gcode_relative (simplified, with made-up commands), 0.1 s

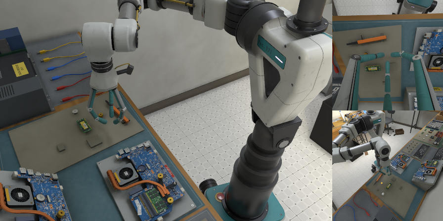R 489 -183 64, 2 -2 -100, 29 96 -1, 23, tips 0 -18 199, 15 9 199, -16 9 199. Base. Camera 492 487 694, -20 -71 -68, -96 28 0

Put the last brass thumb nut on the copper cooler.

G91 G1 X7.7 Y-19.4 Z-2.6 A0.3 B0.3 C9.3 S23.5
